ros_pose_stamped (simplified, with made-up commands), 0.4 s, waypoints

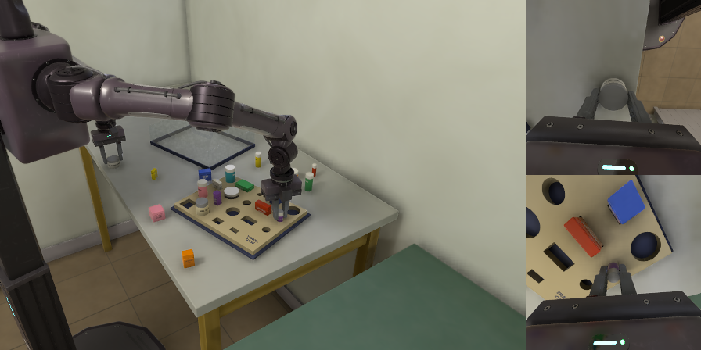R 503 -454 46, 0 0 -100, 90 -44 0, 18. L 328 248 30, 0 0 -100, -97 25 0, 46. Base. Camera -250 -1097 771, 62 59 -51, 70 -72 2
right_pose: {position: {x: 0.5031, y: -0.4539, z: 0.0459}, orientation: {x: 0.850, y: 0.528, z: 0.000, w: 0.000}}
right_gripper: {position: 0.0184}
left_pose: {position: {x: 0.3276, y: 0.2480, z: 0.0300}, orientation: {x: 0.613, y: -0.790, z: 0.002, w: 0.000}}
left_gripper: {position: 0.0464}
base: {forward: 0.0000, left: 0.0000, turn_left: 0.000}

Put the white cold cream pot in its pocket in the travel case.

right_pose: {position: {x: 0.5026, y: -0.4531, z: 0.0421}, orientation: {x: 0.850, y: 0.528, z: 0.000, w: 0.000}}
right_gripper: {position: 0.0294}
left_pose: {position: {x: 0.3297, y: 0.2473, z: 0.0326}, orientation: {x: 0.613, y: -0.790, z: 0.001, w: 0.001}}
left_gripper: {position: 0.0435}
base: {forward: -0.0002, left: 0.0002, turn_left: 0.000}
